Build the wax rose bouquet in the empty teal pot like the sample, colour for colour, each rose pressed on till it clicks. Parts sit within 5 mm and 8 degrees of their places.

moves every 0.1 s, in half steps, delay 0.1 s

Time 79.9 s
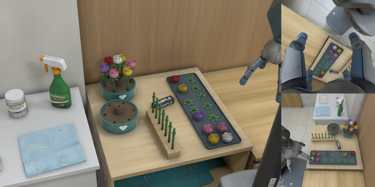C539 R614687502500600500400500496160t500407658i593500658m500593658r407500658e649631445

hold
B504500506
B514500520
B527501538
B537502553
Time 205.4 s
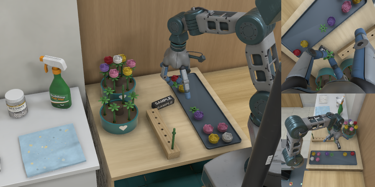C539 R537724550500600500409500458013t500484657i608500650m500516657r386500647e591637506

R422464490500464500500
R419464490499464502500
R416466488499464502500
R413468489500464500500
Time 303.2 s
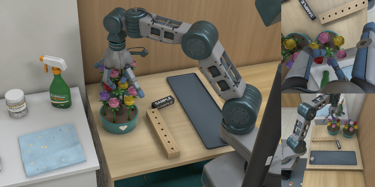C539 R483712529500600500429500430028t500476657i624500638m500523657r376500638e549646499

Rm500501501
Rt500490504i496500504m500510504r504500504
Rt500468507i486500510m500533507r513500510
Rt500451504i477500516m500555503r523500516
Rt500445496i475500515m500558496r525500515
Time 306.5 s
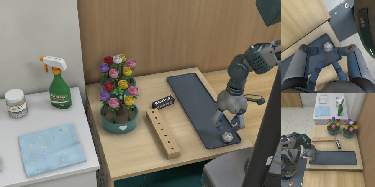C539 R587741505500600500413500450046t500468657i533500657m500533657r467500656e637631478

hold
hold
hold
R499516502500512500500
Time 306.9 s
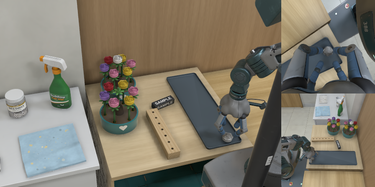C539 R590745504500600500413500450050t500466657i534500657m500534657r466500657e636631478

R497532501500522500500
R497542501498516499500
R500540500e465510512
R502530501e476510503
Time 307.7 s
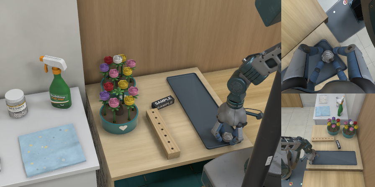C539 R589755504500600500409500459050t500466657i534500657m500534658r466500657e627633482

hold
Rt500505500i494500500m500494500r506500500
Rt500511500i488500500m500488500r512500500
Rt500511500i488500500m500488500r512500500
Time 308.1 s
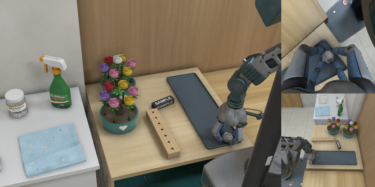C539 R589756504500600500409500459047t500467657i533500658m500533658r467500657e627633481

Rt500500499i498500499m500498499r502500499
R500500500t500502498i494500496m500493496r506500496
Rt500507496i488500493m500487493r512500493
Rt500509496i485500493m500485493r514500493
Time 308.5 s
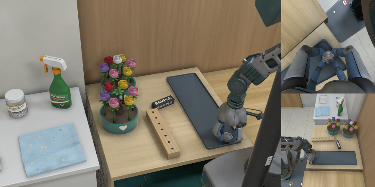C539 R589755504500600500409500459037t500472657i527500657m500527657r473500657e627633481

Ri486500494r513500495
hold
hold
R500488500
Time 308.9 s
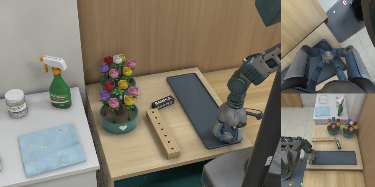C539 R589755504500600500409500459035t500473656i527500657m500527657r474500657e627633481

R500476500
R500466500
R494460501
R468454507
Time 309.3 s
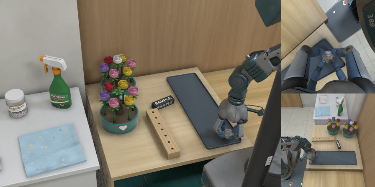C539 R589750504500600500409500459035t500473656i527500657m500527657r474500657e631632479

R438452516
R418454521
R409456523
R408458521
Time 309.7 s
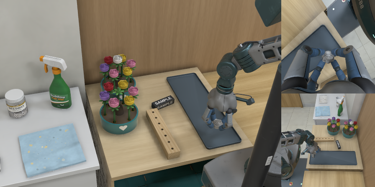C539 R576740508500600500409500459035t500473656i527500657m500527657r474500657e629632481

R405458522
R405460522
R405462522
R405462522
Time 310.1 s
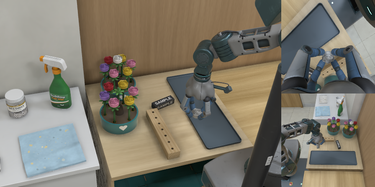C539 R555731512500600500409500459035t500473656i527500657m500527657r474500657e617633487

R404462524e433520524
R404464524
R406464523
R402464522
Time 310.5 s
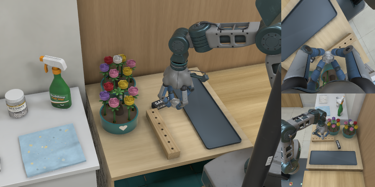C539 R535722517501600500409500459035t500473656i527500657m500527657r474500657e601637493

R402466522
R404468524
R404468524
R402470522
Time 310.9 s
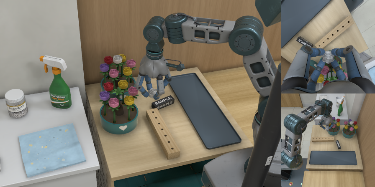C539 R514715522501600500409500459035t500473656i527500657m500527657r474500657e584641498

R402472522
R402476522
R406482523
R425496517
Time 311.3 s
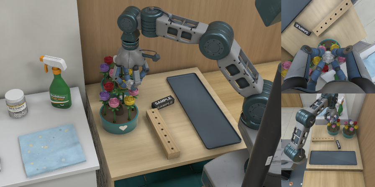C539 R493709527501600500409500459035t500473656i527500657m500527657r474500657e563648502

R449508511
R477508506
hold
hold
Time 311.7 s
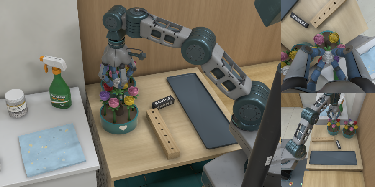C539 R483710529501600500409500459035t500473656i527500657m500527657r474500657e550654503

hold
hold
R502502501
R502504501
R502508501
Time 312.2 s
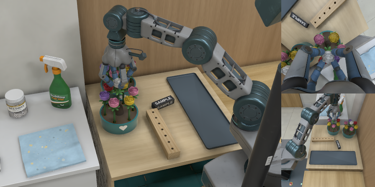C539 R483710529500600500409500459035t500473656i527500657m500527657r474500657e550654503

R500510500
R500512500
R500512500
R501510498
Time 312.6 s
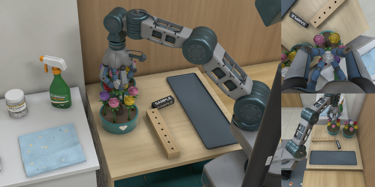C539 R484712529500600500409500459035t500473656i527500657m500527657r474500657e550654503

R500506500
hold
R501506503
R502510501
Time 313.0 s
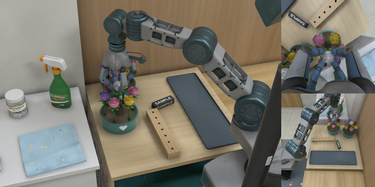C539 R483714529500600500409500459035t500473656i527500657m500527657r474500657e551654503

R500512500
R500512500t500507498i487499495m501486494r513499495
R500514500i487499495m501486494r513499495e501494498
Ri487499495m501486494r513499495
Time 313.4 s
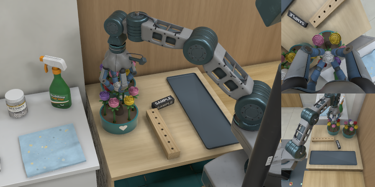C539 R483715529500600500409500459035t500473656i527500657m500527657r474500657e551654503

R499500502500500500500i487499495m501486494r512499495
R500500500i487499495m501486494r512499495
Ri487499495m501486494r513499495
Ri487499495m501486494r513499495
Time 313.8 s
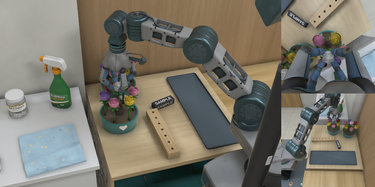C539 R483715529500600500409500459035t500472657i527500657m500527657r473500657e551653503

Ri487498495m501486494r512498495
Ri487498495m501486494r512498495
Ri487498495m501487494r512498495
Rt500503499i494499498m501494498r506499498
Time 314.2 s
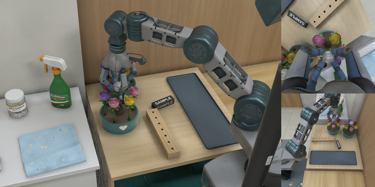C539 R484715529500600500409500459035t500472657i527500657m500527657r474500657e551653503

Rt500499500i501500500m500501500r499500500
Rt500497500i502500500m500502500r498500500
Rt500496500i504500500m500504500r496500500
hold
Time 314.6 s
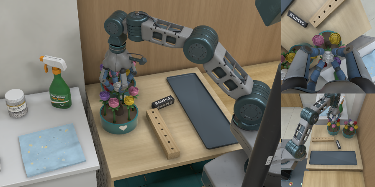C539 R484715529500600500409500459039t500471657i529500657m500529657r472500657e551653503

Ri503500500m500504500r496500500
Rt500499500i503500500r497500500
R500500500t500498500m500502500r497500500
hold
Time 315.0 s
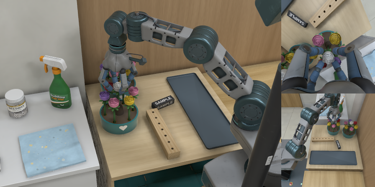C539 R484715529500600500409500459046t500468657i532500657m500533657r468500657e551653503

Rm500501500
hold
Rt500500501
Rt500498500i503500500m500503500r498500500
R500494500t500491500i509500500m500509500r491500500
R500484500
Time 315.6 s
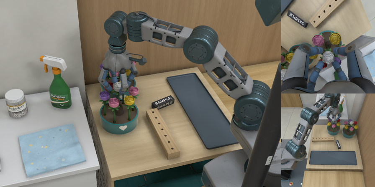C539 R483715529500600500409500459050t500465657i534500657m500534657r466500657e551653503

R500472500i506500500
R502464501e494484491
R522458493e514464483
R553454483e550450481
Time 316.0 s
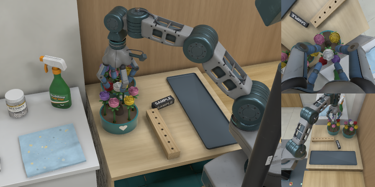C539 R484710529499600500409500459067t500457657i542500657m500542657r457500657e551651502

R585454476
R600462472498500499500
R602472468
R602478468
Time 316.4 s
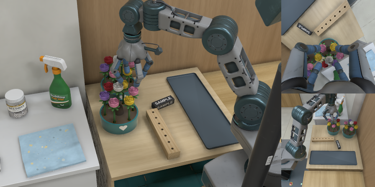C539 R499701525499600500409499459067t500457657i543500657m500543657r457500657e567641498

R590490472
R568504479
R538510487
R515504496
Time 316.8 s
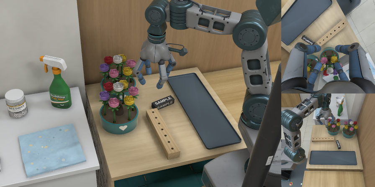C539 R518699519499600500409499459067t500457657i543500657m500543657r457500657e586634494

hold
hold
hold
hold
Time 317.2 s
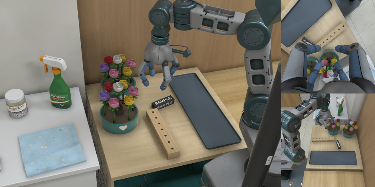C539 R520699518500600500409500459067t500457657i543500657m500543657r457500657e588634494

hold
hold
hold
hold
